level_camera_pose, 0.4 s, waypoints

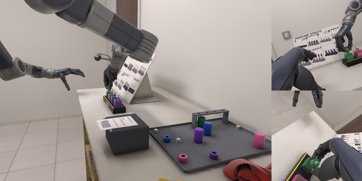R -144 227 1005, 0 100 0, -48 0 88, 14, tips 15 32 124, 23 60 125, 6 61 125, -9 41 58, -21 40 52. L -363 220 1110, 73 66 -16, -67 66 -33, 96, tips 15 12 123, 21 -106 124, 4 -106 125, -13 -107 122, -28 -104 102. Base. Camera 1149, 0 24 97, 100 -1 0
R464557501500600500452500588014t500500500i500500500m500500500r500500500l500500500 L409555528573566484433566467096t500500500i500500500m500500500r500500500l500500500 B500500500

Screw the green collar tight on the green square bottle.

R463557502500600500520500598000t501518494i499493498m500489496r499501498l500501499 L409555528573566485433566467096
